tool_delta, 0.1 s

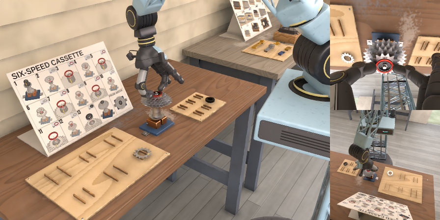R -33 555 1098, 16 98 -13, 61 0 79, 35, tips 0 -31 158, 30 114 166, 0 27 160, -30 118 163. Camera 693, 0 50 87, 100 0 0

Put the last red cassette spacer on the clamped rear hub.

R501500502500502500496t500501500i500500499m500498499r500500500
